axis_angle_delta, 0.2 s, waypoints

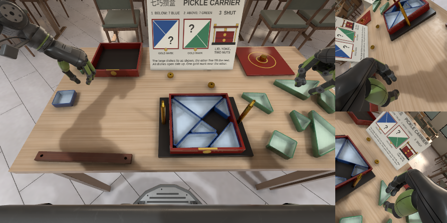R 369 -368 220, -1 0 -100, 92 38 -1, 18, tips 14 30 124, 23 63 126, 6 64 125, -10 40 66, -21 39 59. L 489 305 128, -2 10 -99, -20 98 10, 18, tips 15 -30 124, 24 -63 125, 6 -63 125, -10 -40 66, -21 -39 60. Base. Head 0 55. Camera 93 0 498, 57 0 -82, 0 -100 0

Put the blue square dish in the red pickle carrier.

right position: 0.0 0.0 0.0; thumb: 0.0 0.0 0.0; index: 0.0 0.0 0.0; middle: 0.0 0.0 0.0; ring: 0.0 0.0 0.0; little: 0.0 0.0 -0.1
left position: 0.7 4.8 -1.7; rotation: 0.67 0.08 -0.74 3.7; gripper: 1.8; thumb: 0.0 0.1 0.0; middle: 0.0 -0.1 0.0; ring: 0.0 0.1 -0.1; little: 0.0 0.0 0.0
base: 0.0 0.0 0.0
